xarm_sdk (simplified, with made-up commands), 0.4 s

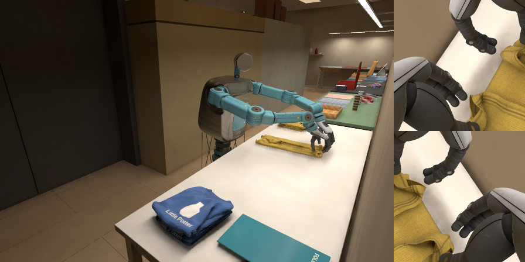R 695 -48 848, 0 0 -100, 92 39 0, 36, tips 15 21 124, 21 72 126, 4 73 125. L 696 70 849, -1 0 -100, -92 39 0, 35, tips 15 -22 125, 21 -72 126, 4 -72 125. Base. Camera 914 -1439 1413, -60 73 -34, 77 63 -1
right.set_servo_cartesian([695.4, -48.0, 847.9, -179.8, 0.0, 113.0])
right.set_gripper_position(317)
right.move_thumb(15.0, 21.5, 124.2)
right.move_index(21.1, 71.8, 125.7)
right.move_middle(4.2, 72.7, 125.5)
left.set_servo_cartesian([696.2, 69.7, 848.9, 179.7, -0.1, -112.9])
left.set_gripper_position(313)
left.move_thumb(15.2, -21.7, 124.7)
left.move_index(21.0, -71.8, 125.7)
left.move_middle(4.5, -72.3, 125.2)
base.move(0.0, 0.0, 0.0)

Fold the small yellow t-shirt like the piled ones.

right.set_servo_cartesian([698.7, -46.0, 819.1, -180.0, 0.1, 113.0])
right.set_gripper_position(320)
right.move_thumb(15.1, 20.8, 124.2)
right.move_index(21.1, 71.9, 125.7)
right.move_middle(4.3, 72.7, 125.5)
left.set_servo_cartesian([698.8, 67.7, 819.3, 179.9, 0.0, -112.9])
left.move_thumb(15.3, -21.4, 124.7)
left.move_middle(4.5, -72.1, 125.9)
